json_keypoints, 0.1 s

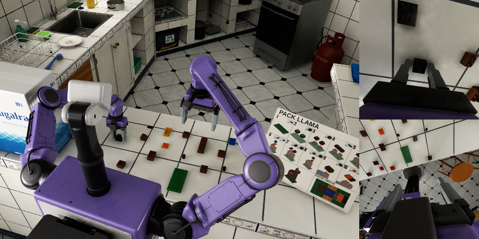R 373 -201 416, 0 0 -100, 0 -100 0, 94. L 570 263 21, 0 0 -100, 7 -100 0, 46. Base. Camera -381 -397 1084, 72 25 -65, 34 -94 2
{"right": {"points": [373.1, -201.1, 536.2, 373.1, -144.1, 416.2, 373.2, -258.1, 416.2]}, "left": {"points": [569.4, 262.9, 140.6, 572.0, 230.1, 20.5, 567.1, 296.0, 20.6]}, "base": [0.0, 0.0, 0.000]}

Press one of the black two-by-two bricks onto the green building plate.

{"right": {"points": [373.1, -201.2, 536.1, 373.1, -144.2, 416.1, 373.3, -258.2, 416.1]}, "left": {"points": [568.6, 262.7, 140.5, 569.5, 252.9, 20.5, 568.1, 272.8, 20.5]}}
